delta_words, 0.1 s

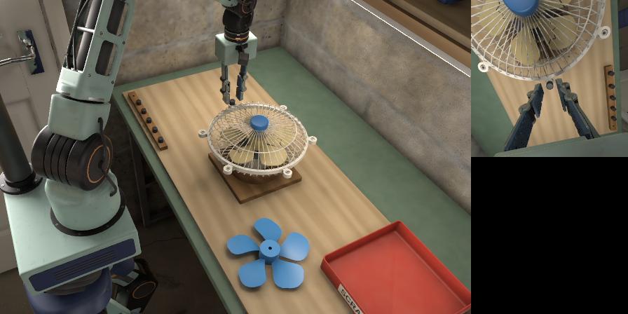R 30 732 995, 0 100 0, -88 0 -47, 30. Base. Camera 913, 4 70 71, 100 -5 0

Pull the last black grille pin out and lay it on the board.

R down 12 tipaway 0 B500500500
